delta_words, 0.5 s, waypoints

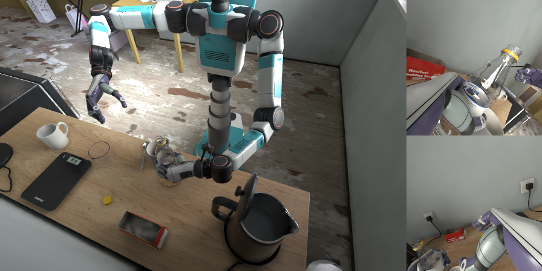R -323 447 466, 64 53 -55, -65 0 -76, 70, tips 15 5 122, 21 90 123, 4 90 123, -13 91 120, -28 90 104. L -172 587 364, -70 20 68, 70 3 71, 30, tips 17 -19 121, 20 -67 122, 5 -62 122, -12 -67 119, -28 -72 107. Camera 1501, -3 78 62, 100 4 0

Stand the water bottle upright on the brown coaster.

R away 1 ccw 1 open 1t500500500i500500500m500500500r500499500l500500500 L down 12 tipaway 0 close 15t500482496i500507499m500504499r500500499l500503500
